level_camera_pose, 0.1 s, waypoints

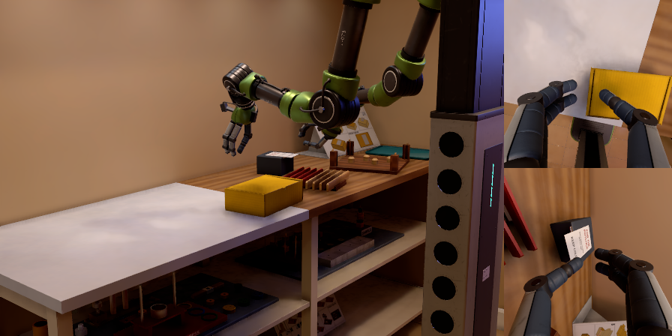R 200 415 2468, -78 45 43, -38 -89 24, 17, tips 0 -16 144, 12 18 145, -12 18 145. L -55 360 1956, -25 96 10, 55 6 83, 32, tips 0 25 145, 12 -24 146, -12 -23 146. Base. Camera 563, 0 21 98, 100 1 0
R550604867422545543462411524017t500500500i500500500m500500500 L486590739475596510555506583032t500500500i500500500m500500500 B500500500

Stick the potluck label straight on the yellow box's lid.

R551604869422547542459412523015t500498501i500501501m500501501 L486590739475596510555506583033i500501500 B500501500
